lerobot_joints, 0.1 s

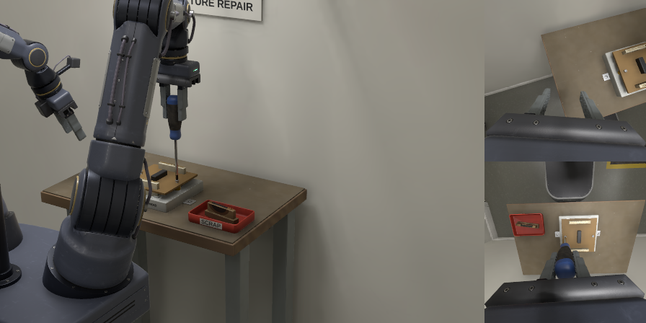R joints -40 33 -17 79 -9 78 23, 473 -50 210, 0 0 -100, -6 100 0, 29. L joints 40 13 39 115 -30 34 -7, 462 245 119, 39 -16 -91, -37 -93 0, 58. Torso joints 490. Base. Camera -914 -1062 769, 80 48 -37, 52 -86 0
{"right_j1.pos": -39.9, "right_j2.pos": 32.6, "right_j3.pos": -17.3, "right_j4.pos": 79.2, "right_j5.pos": -9.2, "right_j6.pos": 78.0, "right_j7.pos": 23.4, "right_grip.pos": 26, "left_j1.pos": 39.7, "left_j2.pos": 12.9, "left_j3.pos": 39.2, "left_j4.pos": 115.4, "left_j5.pos": -30.3, "left_j6.pos": 33.8, "left_j7.pos": -6.5, "left_grip.pos": 53, "t1.pos": 490.2, "forward.pos": 0.0, "left.pos": 0.0, "turn_left.pos": 0.0}

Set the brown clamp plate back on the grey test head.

{"right_j1.pos": -43.3, "right_j2.pos": 33.6, "right_j3.pos": -22.8, "right_j4.pos": 79.4, "right_j5.pos": -6.1, "right_j6.pos": 77.3, "right_j7.pos": 47.7, "right_grip.pos": 0, "left_j1.pos": 39.7, "left_j2.pos": 12.9, "left_j3.pos": 39.2, "left_j4.pos": 115.4, "left_j5.pos": -30.2, "left_j6.pos": 33.9, "left_j7.pos": -6.6, "left_grip.pos": 53, "t1.pos": 489.8, "forward.pos": -0.1, "left.pos": 0.0, "turn_left.pos": 0.0}
